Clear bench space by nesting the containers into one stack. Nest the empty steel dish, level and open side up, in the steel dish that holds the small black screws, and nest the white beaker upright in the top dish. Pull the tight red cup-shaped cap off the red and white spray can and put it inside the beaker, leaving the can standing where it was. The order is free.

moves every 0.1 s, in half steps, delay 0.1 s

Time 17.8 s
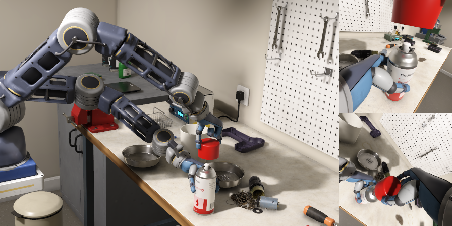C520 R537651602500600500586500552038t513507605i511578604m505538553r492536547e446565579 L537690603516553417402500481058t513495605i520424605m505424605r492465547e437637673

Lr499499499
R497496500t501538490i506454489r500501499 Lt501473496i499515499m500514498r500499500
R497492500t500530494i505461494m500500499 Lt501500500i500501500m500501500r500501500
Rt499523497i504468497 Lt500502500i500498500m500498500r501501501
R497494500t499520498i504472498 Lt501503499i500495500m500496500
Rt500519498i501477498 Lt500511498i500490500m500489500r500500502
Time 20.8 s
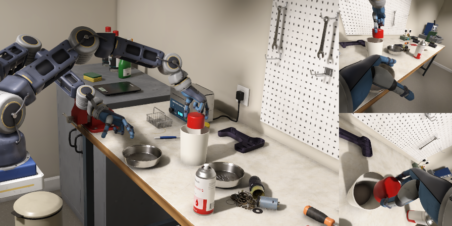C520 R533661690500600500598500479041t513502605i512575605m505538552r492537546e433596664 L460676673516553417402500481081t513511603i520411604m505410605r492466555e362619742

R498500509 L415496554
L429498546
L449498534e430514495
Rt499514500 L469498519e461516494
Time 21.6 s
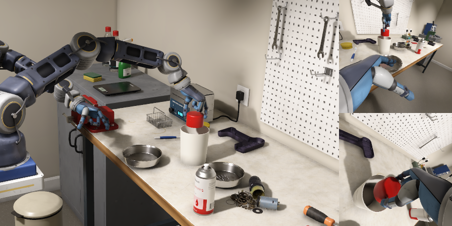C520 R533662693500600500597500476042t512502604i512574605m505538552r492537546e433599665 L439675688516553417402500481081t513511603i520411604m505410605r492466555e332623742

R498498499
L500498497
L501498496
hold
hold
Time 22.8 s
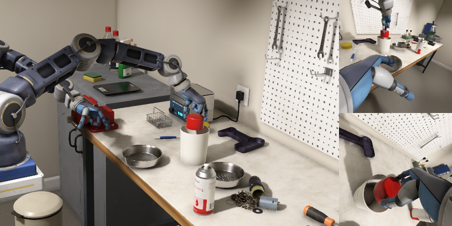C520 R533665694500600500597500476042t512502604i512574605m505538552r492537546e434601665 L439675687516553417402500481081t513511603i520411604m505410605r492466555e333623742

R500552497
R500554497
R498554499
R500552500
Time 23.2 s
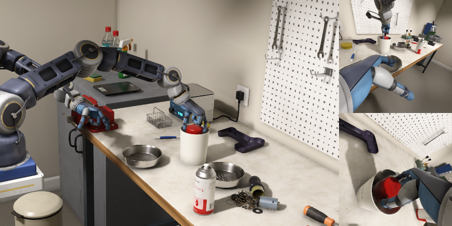C520 R533677694500600500597500476042t512502604i512574605m505538552r492537546e435607667 L439675687516553417402500481081t513511603i520411604m505410605r492466555e333623742

R500552500
R498550499
R498544499
R500534497t502515500
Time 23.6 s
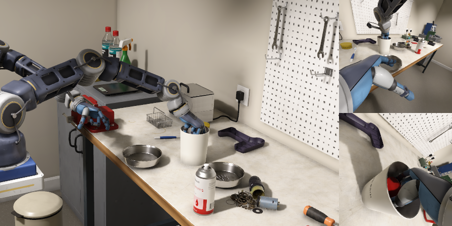C520 R533689694500600500597500476042t512502604i512574605m505538552r492537546e437615668 L439675687516553417402500481081t513511603i520411604m505410605r492466555e333623742

R500518497
R498504499
hold
hold
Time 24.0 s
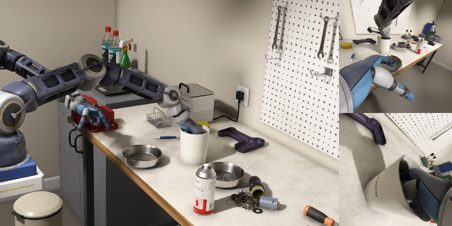C520 R533694694500600500597500476042t513502605i512574605m505538552r492537546e437618668 L439675687516553417402500481081t513511603i520411604m505410605r492466555e333623742

hold
hold
hold
R500496497
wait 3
Rt500507500i500493500
Rt499500500i500499500
Rt500498500i500502500
Rt500496500i500504500
Rt500496500i500504500
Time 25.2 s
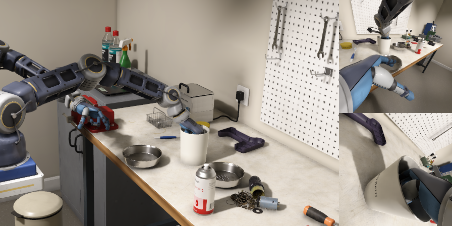C520 R533694694500600500597500476044t512500604i512576605m505538552r492537546e437618667 L439675687516553417402500481081t513511603i520411604m505410605r492466555e333623742

hold
Ri500503500
Rt500497500
Ri500503500
Rt501496500
hold
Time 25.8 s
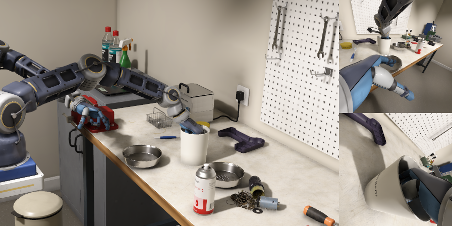C520 R533694694500600500597500476048t512498605i512579606m505538552r492537546e437618667 L439675687516553417402500481081t513511603i520411604m505410605r492466555e333623742

Rt500497499m500499509r500497508
Rt500503500i501497500m500499510r500497509
Rt500508501i501491501m500499506r500499505
Rt500512501i501488501m500500498r500501499
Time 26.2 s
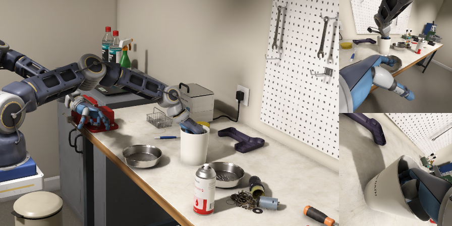C520 R533694694500600500597500476046t513499605i513577606m505536560r492533553e437618668 L439675687516553417402500481081t513511603i520411604m505410605r492466555e333623742

R498490499t500508500i500493500m500500497r500500498
R498474499t499494499i499506499m500500503r500499503
R498452499t500497499i500502499m500500504r500499503
R498432496t500503499i500495499m500500501r500501500
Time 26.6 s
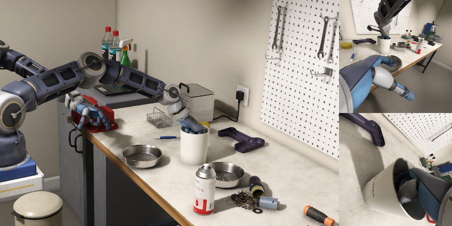C520 R533690694500600500597500476039t513503606i513573606m505536560r492533554e437616667 L439675687516553417402500481081t513511603i520411604m505410605r492466555e333623742

R498418496t500499499i500499499m500500501r500500501e488458498
R498414499t500501499i500501499m500500501
R491418495502504501500t500498500i500502500
R477424484506512505500t500503500i500501500r500500501
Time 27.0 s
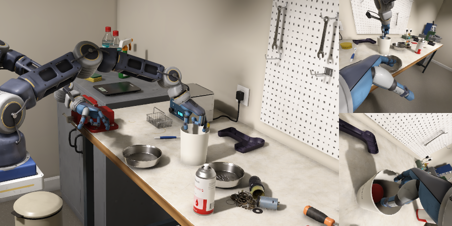C520 R533673694500600500597500476037t513504605i513571605m505536562r492533555e435607667 L439675687516553417402500481081t513511603i520411604m505410605r492466555e333623742

R462440474510520510500
R453462469513526513500
R449480464513528513500
R445488463513528513500
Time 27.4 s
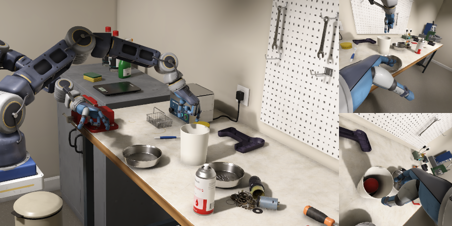C520 R525663689493599509592509461035t513507605i513572605m505536562r492534556e429595666 L439675687516553417402500481081t513511603i520411604m505410605r492466555e333623742

R445500463513528516500
R447514464513528516500
R448530463513530513500
R445544463513528513500
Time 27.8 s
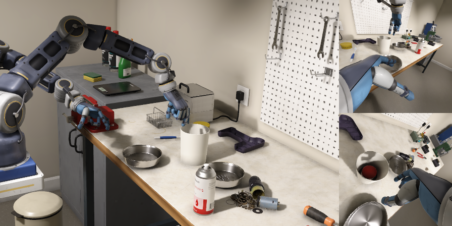C520 R513664681486597521579524444035t513507605i513572605m505536562r492534556e424586664 L439675687516553417402500481081t513511603i520411604m505410605r492466555e333623742

R444556465513528516500
R447568464514528514500
R451572465513528513500
R454570468511526512500
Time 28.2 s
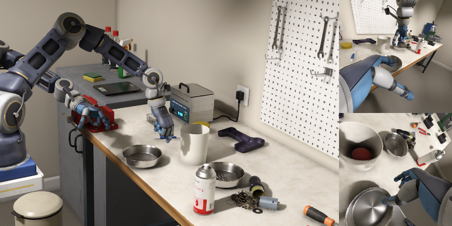C520 R501678674482592534563537432035t513507605i513572605m505536562r492534556e422583664 L439675687516553417402500481081t513511603i520411604m505410605r492466555e333623742

R460560473510520510500
R470542480507514508500
R484524487503508505500e505510504
R492508494
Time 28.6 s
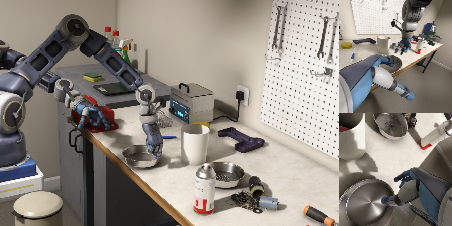C520 R494689670481589542550546426035t513507605i513572605m505536562r492534556e424584663 L439675687516553417402500481081t513511603i520411604m505410605r492466555e333623742

R497500497500500500500
hold
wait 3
Rt500498500i501503501m500500504
Rt500493500i503508501m499504518
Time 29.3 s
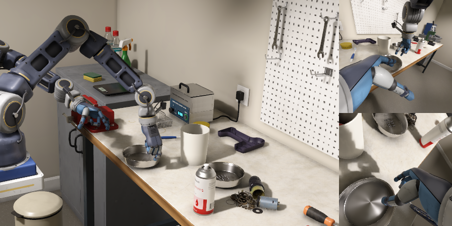C520 R493690670481589542549546426035t513507605i513572605m505536562r492534556e424585663 L439675687516553417402500481081t513511603i520411604m505410605r492466555e333623742

Rt500488500i504511500m499523536
Ri505514499m500544538
Rt500489498i503508499m501544524
Ri503503499m501533507
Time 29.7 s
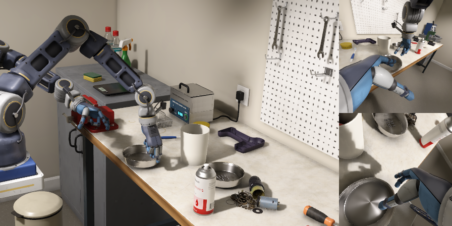C520 R493690670481589542549546426068t513495605i518586605m504565603r492534556e424585663 L439675687516553417402500481081t513511603i520411604m505410605r492466555e333623742

Ri502502500m501517500
hold
Rm500503500
Rt500503501i500498501m500498500
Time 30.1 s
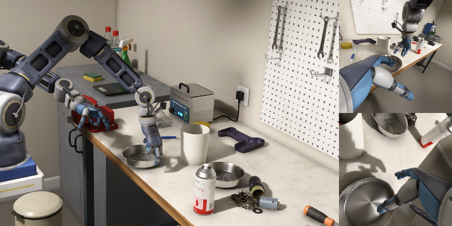C520 R493690670481589542549546426081t513490603i520589604m505589605r492534556e424585663 L439675687516553417402500481081t513511603i520411604m505410605r492466555e333623742

R500506497t500517501i500485501m500488500
R501518496i500486501
R502524494i500489500m500489500
R502526494t500511500i500491500m500488500
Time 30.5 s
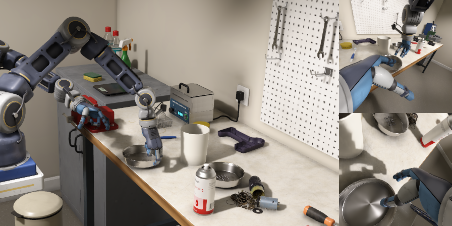C520 R494693669481589542549546426060t513504605i520575606m505579605r492534556e425586664 L439675687516553417402500481081t513511603i520411604m505410605r492466555e333623742

R501528496t500513500i500489500m500488500
R498530499t500508500i500490500m500488500
R496528502t500505500i500495500m500495500
R493524505t500503500i500495500m500495500
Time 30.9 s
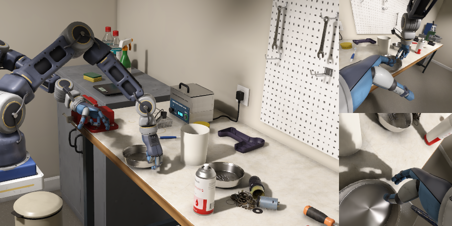C520 R494699669481589542549546426037t513515604i520564606m505565605r492534556e428590664 L439675687516553417402500481081t513511603i520411604m505410605r492466555e333623742

R495514503i500498499m500499499
Rt500499500i500498500m500498500
Rt500502500i500497500m500498500
Rt500501500i500499500m500499500
Rt500504499i500498499m500498499
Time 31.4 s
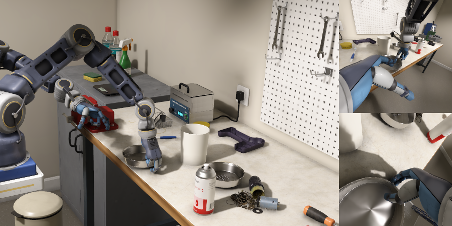C520 R493702670481589542549546426032t513517605i520561606m505562605r492534556e428592665 L439675687516553417402500481081t513511603i520411604m505410605r492466555e333623742

Rt500505500i500494500m500495500
R498500499i500496500
Rt500503500i500496500
Rt500504500i500495500m500495500
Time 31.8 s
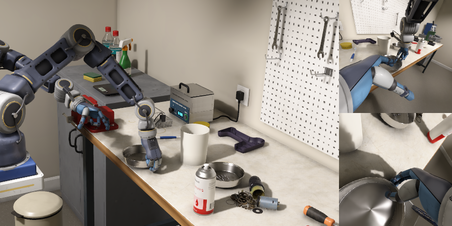C520 R493702670481589542549546426022t513522604i520556605m505557605r492534556e428592665 L439675687516553417402500481081t513511603i520411604m505410605r492466555e333623742

Rt500504500m500495500
Ri500495500m500495500
Rt500504500i500495500m500495500
Rt500504500i500495500m500495500
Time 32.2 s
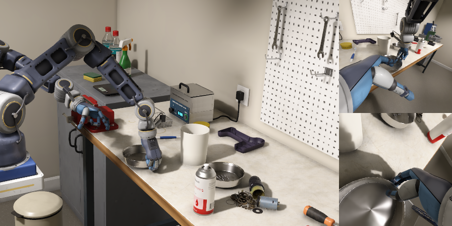C520 R493702670481589542549546426013t513526604i520550605m505552605r492534556e429593665 L439675687516553417402500481081t513511603i520411604m505410605r492466555e333623742

Rt500504500i500495500m500495500
Rt500504500i500494500m500495500
Rt499504500i500495500m500495500
Rt499505500i500497500m500495500
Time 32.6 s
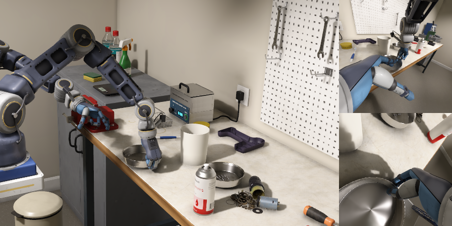C520 R493702670481589542549546426002t513531605i520545606m505546605r492534556e429593665 L439675687516553417402500481081t513511603i520411604m505410605r492466555e333623742

Rt500505500i499499499
Rt502514494i497491496m499494496r500500499
Rt504528485i495484493m499488492r500500497
Rt506539473i494479488m498482487
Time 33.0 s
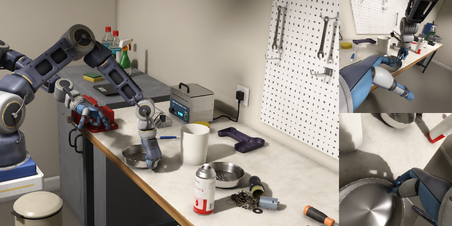C520 R493702670481589542549546426000t513532605i519542605m505542605r492534555e428593665 L439675687516553417402500481081t513511603i520411604m505410605r492466555e333623742

Ri494480489m499484489
Ri493480489m499483489r500500498
R500490497t505535478i494482490m499485490r500500498
R500478497503500503500t503529485i495485493m499488493r500500498
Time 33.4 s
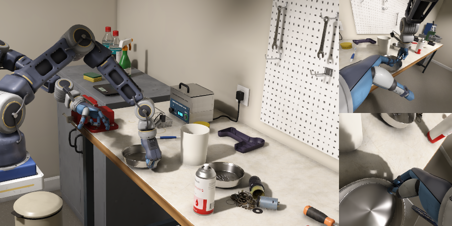C520 R493702670481589542549546426000t513534604i520542605m505542605r492534552e428593665 L439675687516553417402500481081t513511603i520411604m505410605r492466555e333623742

R500462497506500502500r500500498
R500450497506498502500t503530484i494484492m499487492r500500498
R500442497506498505500t505534480i494483491m498485490r500500498
R500442497508500506500t506537476i493482490m498483488r500501498
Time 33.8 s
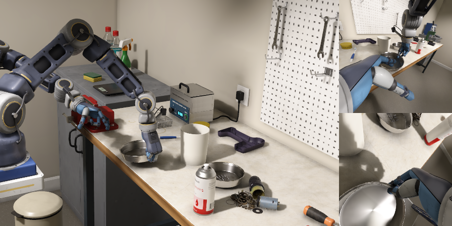C520 R493694670479587544549548428000t512533604i521540605m505543605r492534550e428588663 L439675687516553417402500481081t513511603i520411604m505410605r492466555e333623742

R500452497506500505500t507539474i493482490m498481488
R500464497
R500478497503500503500m498481487r500501499
hold
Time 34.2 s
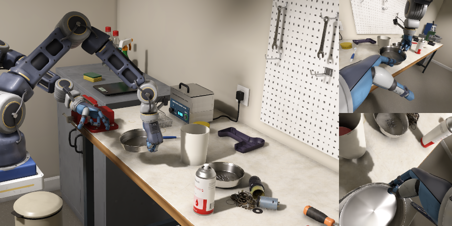C520 R493685670477585547548552429000t512533604i520540605m505543605r492535548e426581659 L439675687516553417402500481081t513511603i520411604m505410605r492466555e333623742

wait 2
R498496499
hold
R500494490502504501500
R502490478502510501500
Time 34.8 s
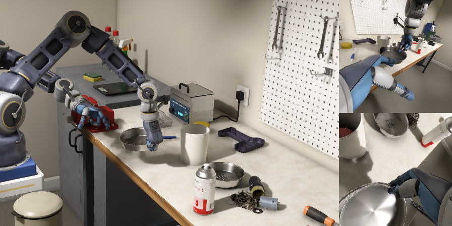C520 R493685670477585547547553429000t512533604i520540605m505543605r492535547e426580659 L439675687516553417402500481081t513511603i520411604m505410605r492466555e333623742

R507486462502518501500
R510482449502526504500
R513480443502532504500
R517480441500534503500
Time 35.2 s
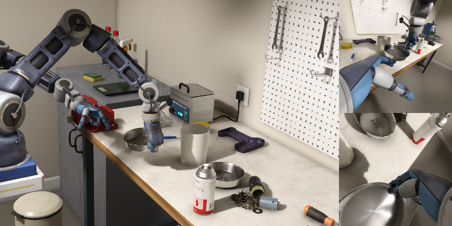C520 R496682661483584551535553423000t512533604i520540605m505543605r492535547e428579657 L439675687516553417402500481081t513511603i520411604m505410605r492466555e333623742

R518482443500534503500
R520484447502534504500
R523486452502534504500
R527486455502534504500e520516498
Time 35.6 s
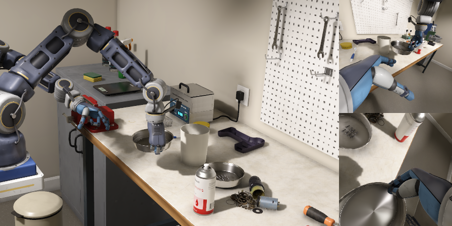C520 R501679650495584554513554417000t512533604i520540605m505543605r492535547e430578654 L439675687516553417402500481081t513511603i520411604m505410605r492466555e333623742

R527488460502534504500e521520499
R530492463500536503500e525520495
R534494468500536503500e528520491
R535496472500534503500
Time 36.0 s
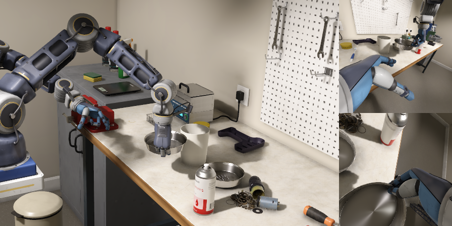C520 R508678641508584553489554416000t512533604i520540605m505543605r492535547e435582653 L439675687516553417402500481081t513511603i520411604m505410605r492466555e333623742

R539498477503534503500
R539502483503534503500
R544504487502534501500t508539473r500501499
R546506491500536503500
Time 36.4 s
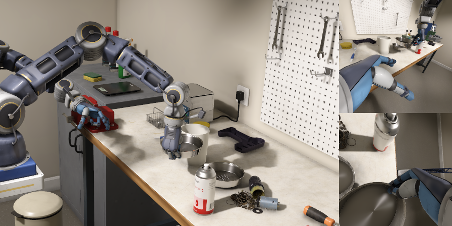C520 R517678637519585550466553422000t512533604i520540605m505543605r492535547e442588651 L439675687516553417402500481081t513511603i520411604m505410605r492466555e333623742

R548510495500536503500
R550512499502534501500
R553514504503534503500
R556518507503534503500
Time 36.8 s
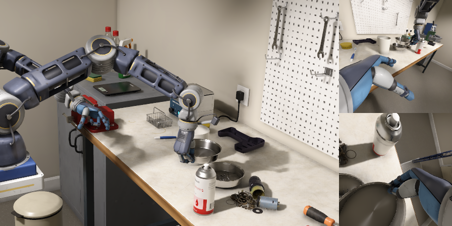C520 R529681637530585543446552434000t512534604i520541605m505543605r492536546e450598648 L439675687516553417402500481081t513511603i520411604m505410605r492466555e333623742

R555520511502534501500
R553518514502532501500
R544514512503524500500
R531510507501516498500
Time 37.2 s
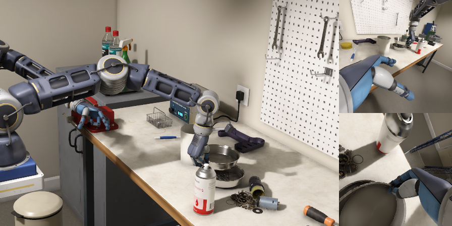C520 R541686639537586534430550450000t512534604i520541605m505543605r492536546e460611640 L439675687516553417402500481081t513511603i520411604m505410605r492466555e333623742

R515504504501510498500
R504498501
hold
hold
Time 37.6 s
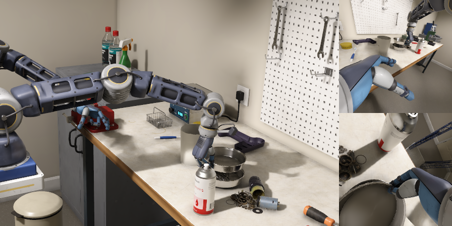C520 R544688640539586532427550454000t512534604i520541605m505543605r492536546e464618635 L439675687516553417402500481081t513511603i520411604m505410605r492466555e333623742

R496506502
R496518505
R497522503
R498520499
